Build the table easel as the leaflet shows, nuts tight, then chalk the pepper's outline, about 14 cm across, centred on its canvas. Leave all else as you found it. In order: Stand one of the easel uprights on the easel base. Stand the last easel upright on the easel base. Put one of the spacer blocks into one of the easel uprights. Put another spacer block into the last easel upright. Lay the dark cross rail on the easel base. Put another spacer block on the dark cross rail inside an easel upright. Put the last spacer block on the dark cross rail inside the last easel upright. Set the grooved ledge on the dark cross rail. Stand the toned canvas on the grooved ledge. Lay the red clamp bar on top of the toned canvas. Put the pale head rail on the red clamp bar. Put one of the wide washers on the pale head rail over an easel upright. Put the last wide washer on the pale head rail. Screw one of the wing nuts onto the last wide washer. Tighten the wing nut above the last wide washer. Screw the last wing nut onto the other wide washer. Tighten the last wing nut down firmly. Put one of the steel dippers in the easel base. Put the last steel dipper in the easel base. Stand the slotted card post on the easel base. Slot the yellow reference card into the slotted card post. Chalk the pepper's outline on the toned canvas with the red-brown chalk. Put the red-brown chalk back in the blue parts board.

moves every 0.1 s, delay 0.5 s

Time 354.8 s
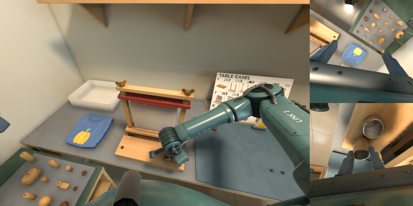C541 R528637313528595516452499588037e580555319 L415545282500600499402500482110e368523235

hold
R500500500
hold
R500500500500500500510
hold
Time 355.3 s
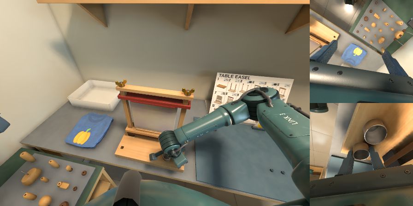C541 R528641313528595516452500588037e579558318 L415545282500600499402500482110e368523235

hold
hold
hold
hold
R500499500
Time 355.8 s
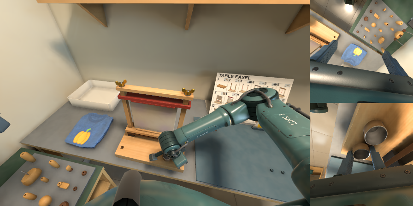C541 R527642313528595516452499588047e579558318 L415545282500600499402500482110e368523235

R499495499
R497490499
R496487498
R496487498
R498492498
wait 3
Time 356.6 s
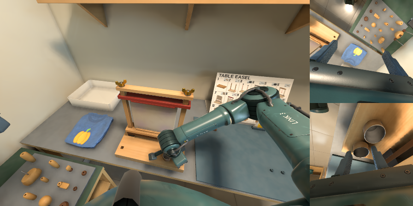C541 R527639313528594516452499588047e579557319 L415545282500600499402500482110e368523235

R500493500
R503486499
R517484502e518484497
R533485505500500499500
R543485506
R545486506499500499500
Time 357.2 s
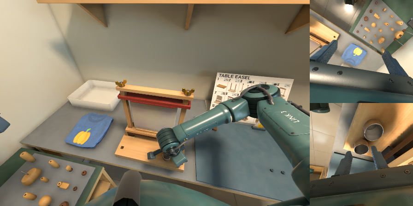C541 R526636312529594516452499588047e578555319 L415545282500600499402500482110e368523235

R545486507499500498500
R544486507
R541487506
R536488505499500499500
R526492503
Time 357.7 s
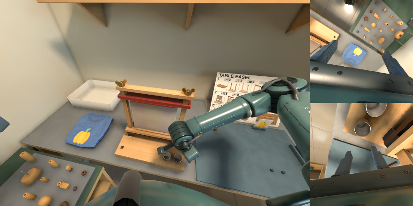C541 R538628313529594516452500588047e591547315 L415545282500600499402500482110e368523235

R516495502
R507498501
R502499501
hold
hold
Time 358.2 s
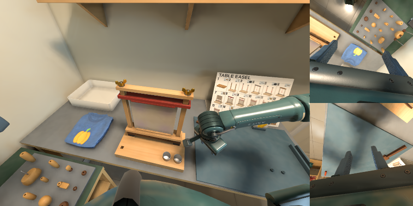C541 R560621317531594515452502588047e613541300 L415545282500600499402500482110e368523235

B499499501
B495495509
B486488523
B476480539
B469473551
B464468559
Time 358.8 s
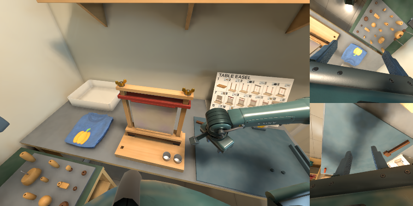C541 R564619318531594515452502588047e616540296 L415545282500600499402500482110e368523235

B464467561
B466469559
B470474551
B477481538
B487488522
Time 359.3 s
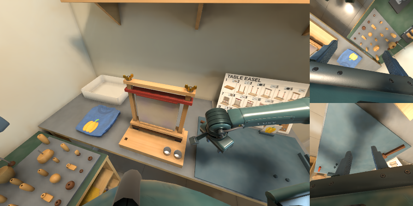C541 R564619318531594515452502588047e616540296 L415545282500600499402500482110e368523235

hold
hold
hold
hold
hold
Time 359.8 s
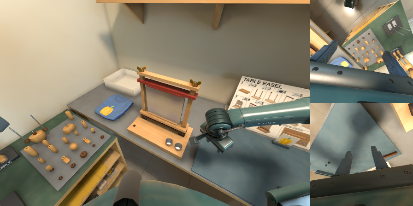C541 R564619318531594515452502588047e616540296 L415545282500600500402500482110e368523236

hold
hold
hold
hold
R500504500e500504500 L500504500e500504500
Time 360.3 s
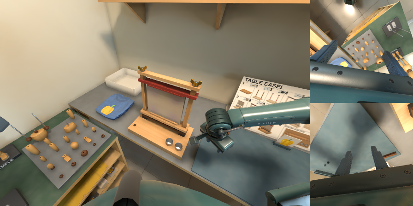C541 R564619318531594515452502588047e616540296 L415545282500600499402500482110e368523235

R500512500e500512500 L500512500e500512500
R500519500e500519500 L500519500e500519500
R500521500e500521500 L500520500e500521500
R500517500e500518500 L500517500e500518500
R500510500e500512500 L500511500e500511500
hold
